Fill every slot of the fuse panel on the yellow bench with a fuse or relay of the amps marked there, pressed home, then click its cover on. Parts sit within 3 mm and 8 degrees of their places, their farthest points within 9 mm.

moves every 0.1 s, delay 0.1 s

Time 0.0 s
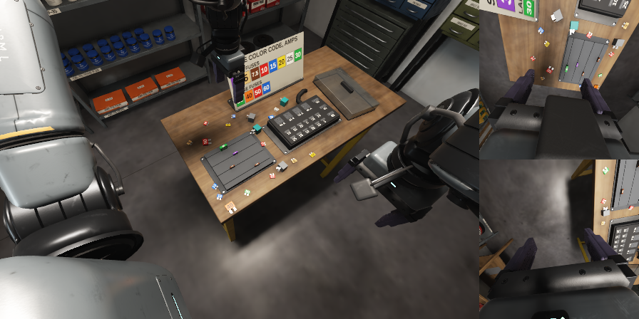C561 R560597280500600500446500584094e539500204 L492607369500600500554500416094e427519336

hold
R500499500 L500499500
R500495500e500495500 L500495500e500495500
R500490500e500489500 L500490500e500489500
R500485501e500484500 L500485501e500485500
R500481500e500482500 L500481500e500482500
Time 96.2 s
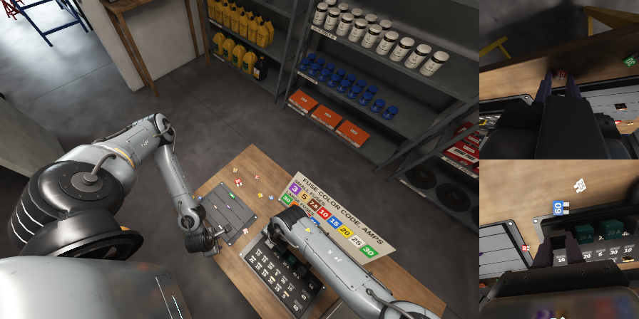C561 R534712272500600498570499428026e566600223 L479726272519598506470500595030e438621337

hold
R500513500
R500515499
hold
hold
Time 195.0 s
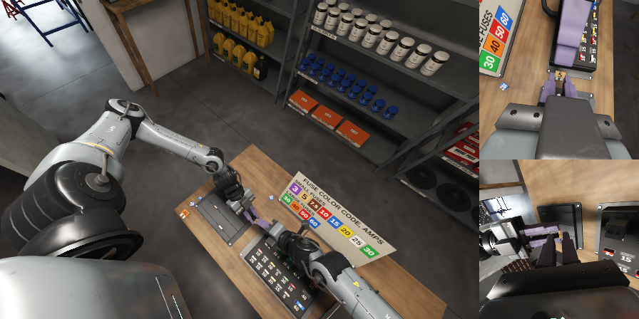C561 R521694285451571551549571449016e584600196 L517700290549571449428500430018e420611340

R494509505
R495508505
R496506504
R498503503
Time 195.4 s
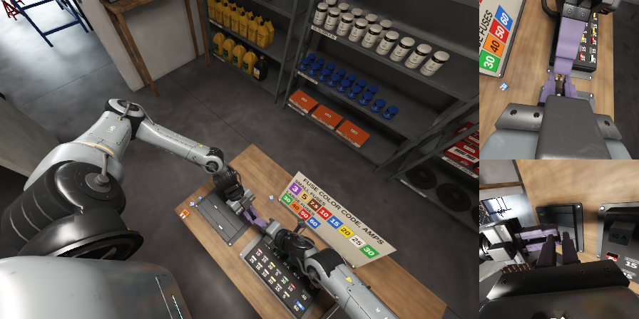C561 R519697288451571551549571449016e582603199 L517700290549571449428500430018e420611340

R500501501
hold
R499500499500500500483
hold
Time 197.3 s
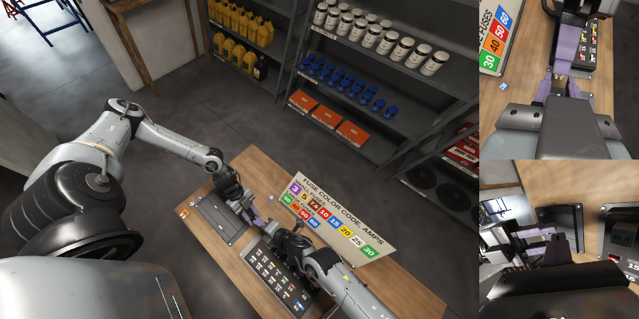C561 R520698286452572550547570446003e582603198 L514700292549571450429499429031e419609340

R515503474481518502500 L459503516498485517500
R516505468473527503500e507491492 L444509511497474527500
R516506465471532503500e505492496 L437513506497467530500
R516505465472535501500e503495498 L437514506499465529510
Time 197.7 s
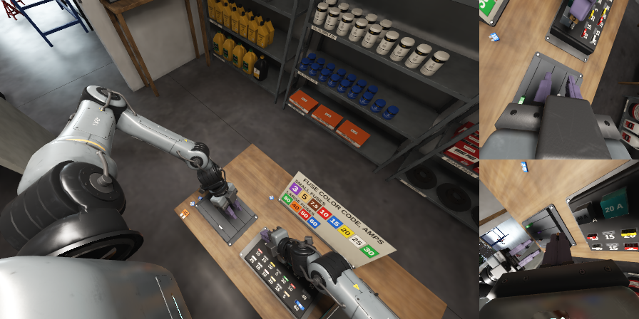C561 R527700273465586537518545413003e586600193 L492703297537585462463477410031e409598341

R516505464473536499500e501497500 L437514505501464527500
R516505464475537497500 L437513505502462525500
R516504465477538494500 L437513505504461522500
R515505465479539492500 L436513505507461521500
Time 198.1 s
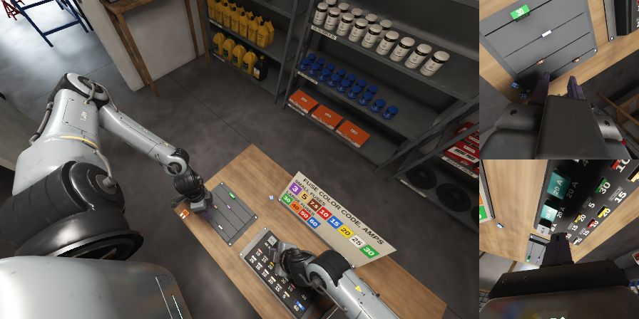C561 R534702257484597517465511407003e585600193 L464709300518597482527477407041e402590340

R513509468483537491500 L440512505508462518500
R511514473487531491500e491509512 L448511504509466514500
R507518485492518494500 L465513503507477509500
R503518495497506498500 L483514502504489505500
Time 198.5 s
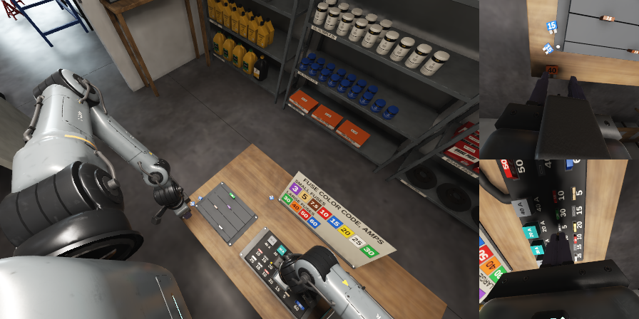C561 R538707247500600501429500430003e582604197 L442715302502600499571498430041e400589339

R501511499 L494509500501496502500
R500504500 L499503499
L500500501500500500500
hold
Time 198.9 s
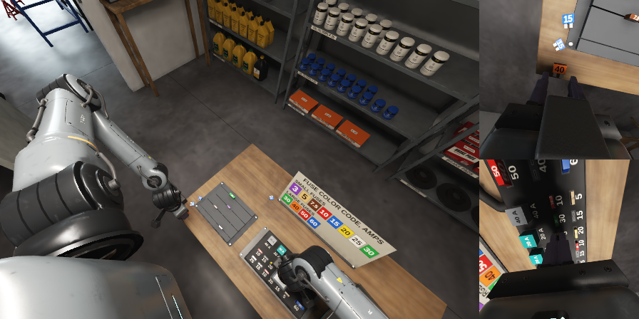C561 R539710246500600500428500430003e582606197 L440717302500600500574500432041e400591339

hold
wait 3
R499501500 L499505498
R499503500 L497510497
R500505499 L496514497500501500500
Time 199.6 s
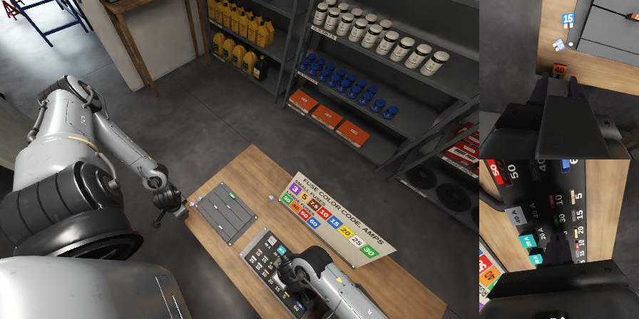C561 R538711246500600500428500430003e581606197 L439719301500600500574500432041e400592338

R500506500 L498516498
R501507499 L499514498
R502509498 L499509499
R502511497 L499506500
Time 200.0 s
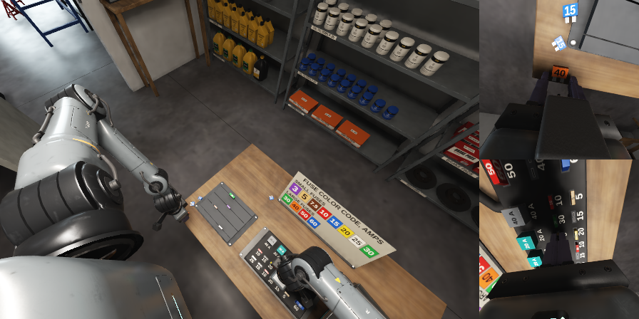C561 R538712246499600501428500430003e581607197 L439725300500600500573500432041e400597337

R502513496 L500506500
R502514496
R501513497
R500512498
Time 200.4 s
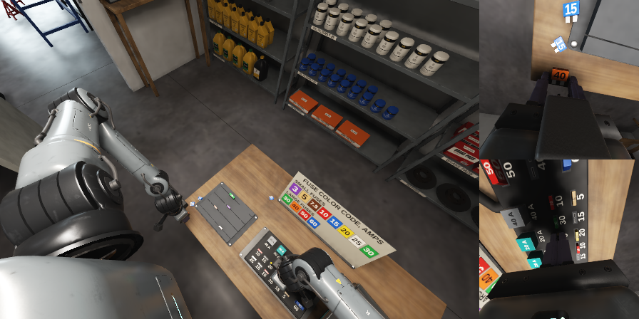C561 R539713246499600501429500430003e581608196 L439727300500600500573500432041e400599336

R498511500
hold
R498510501
R498506500
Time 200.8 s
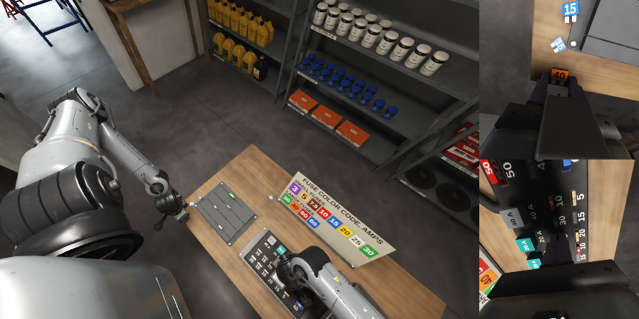C561 R539714246500600500429500430003e580608197 L439727300500600500573500432041e400598336

R499502500 L499499501500500500478
R500501500
hold
hold
R499501500500500500500
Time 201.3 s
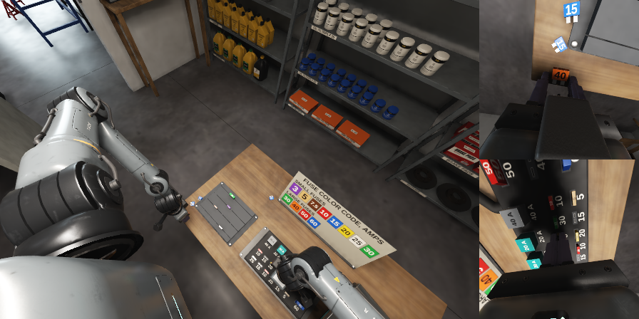C561 R539713246500600500428500430003e581608197 L439726300500600500573500432041e400598336

hold
hold
hold
hold
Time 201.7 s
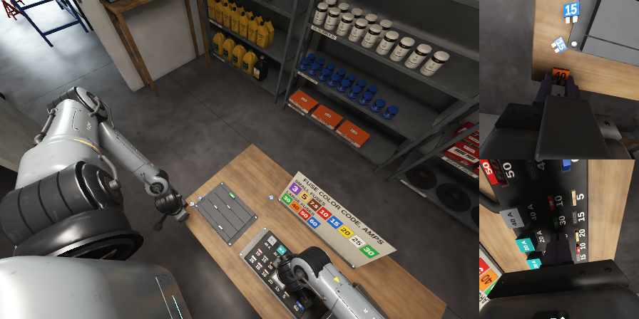C561 R539714246500600500428500430003e580608197 L439726300500600500573500432028e400598336

hold
R500501500500500500510 L500486500
L504472499499503499500
L522470494495517494500
L543473487491532488500
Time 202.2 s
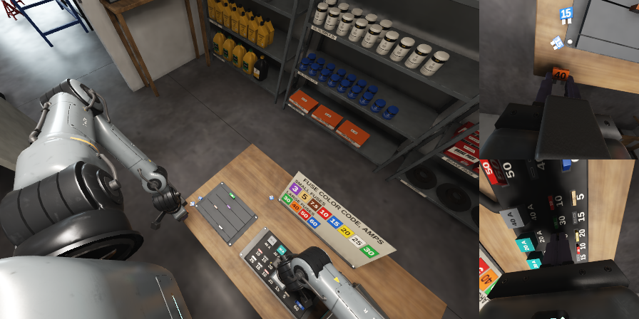C561 R539714246500600500428500430003e580608197 L443717299504600496565495424028e400591338

L556480484491538483500
R500500500 L560486483492539480500
L561488482493539478500
R500498500 L562487483496538476500e514516503
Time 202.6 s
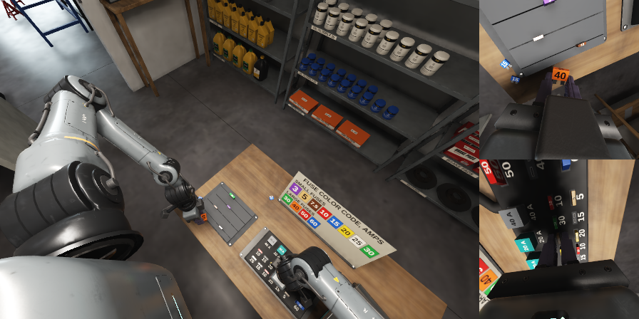C561 R539714246500600500428500430013e580608197 L469709292524594476506473404028e403594339

R499487501 L561487484498537474500
R498477503501496501500 L561487484500535473500
R492476511507482506500 L557487484502531472500
R484480518513468509500e512484488 L551488486502527474500
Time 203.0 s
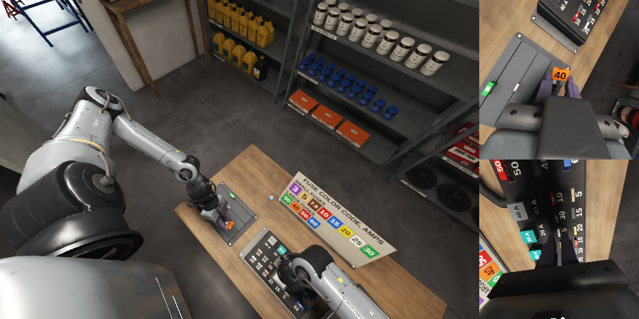C561 R537706249496600504437501422013e583604195 L496704285542580457447483417028e411603340

R479485523517463509500e510487488 L538491490502520479500
R477488526519462508506e507492489 L525494494502513486500
R476489527522462506500e505496490 L511498496502506493500
R477490527524464504500e504499491
